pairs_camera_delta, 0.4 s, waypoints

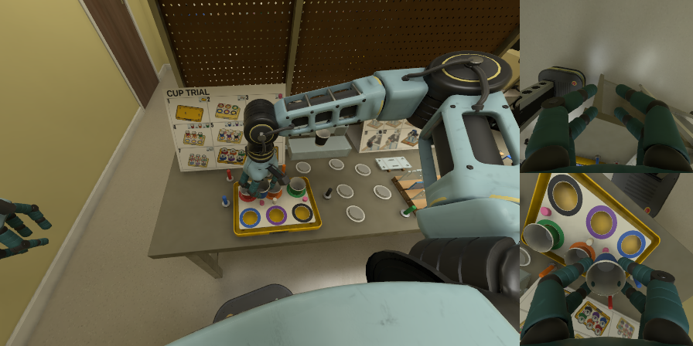R 2 37 519, 0 61 79, -76 52 -40, 32, tips 19 -25 130, 19 23 131, -19 24 131, -19 -25 130. L -510 143 401, 0 61 79, -47 -70 54, 24, tips 19 20 131, 19 -20 131, -19 -20 131, -19 20 131. Base. Head -18 52. Camera 566, 0 -61 -79

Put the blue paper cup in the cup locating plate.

R: position x=-33 y=+64 z=-3 rotation rx=-0.5 ry=-4.7 rz=-5.6 grip=-15 thumb thumb_x=+0 thumb_y=+3 thumb_z=-1 index index_x=+0 index_y=-6 index_z=-1 middle middle_x=+0 middle_y=-5 middle_z=-2 ring ring_x=+0 ring_y=+6 ring_z=-1 | L: position x=+0 y=+0 z=+0 middle middle_x=+0 middle_y=+0 middle_z=+0 ring ring_x=+0 ring_y=+0 ring_z=+0 | base forward=+0 left=+0 turn_left=+0.0
